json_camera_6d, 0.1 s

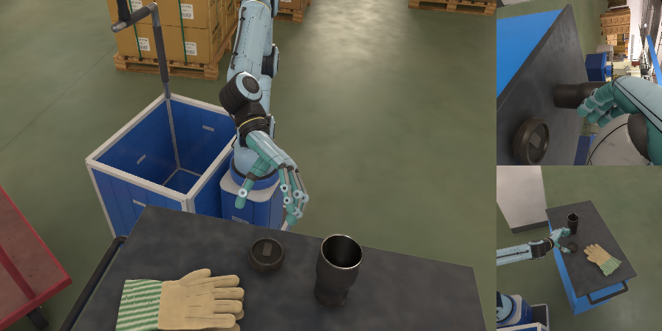R 39 94 831, -27 96 -4, 91 24 -33, 102, tips 18 -5 148, 25 115 149, 5 115 149, -15 116 145, -33 116 126. Camera 745, 0 -73 -68
{"arm": {"position": [0.039, 0.094, 0.831], "rotation": [0.307, 0.125, 0.943, 0.914, 0.238, -0.329], "gripper": 0.102, "thumb": [0.018, -0.005, 0.148], "index": [0.025, 0.115, 0.149], "middle": [0.005, 0.115, 0.149], "ring": [-0.015, 0.116, 0.145], "little": [-0.033, 0.116, 0.126]}}

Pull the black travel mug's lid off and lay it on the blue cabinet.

{"done": true}
